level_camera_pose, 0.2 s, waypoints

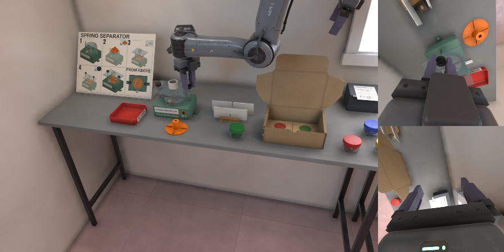R 512 362 1120, -22 94 26, 34 -17 92, 94. L -42 564 1103, 0 100 0, -82 0 -58, 25. Base. Camera 697, -4 57 82, 100 7 0
R628591530478594526534483592094 L490641526500600500418500442025 B500500500

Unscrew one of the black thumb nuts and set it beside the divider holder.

R628591530478594526535483592094 L490641526500600500471500404017
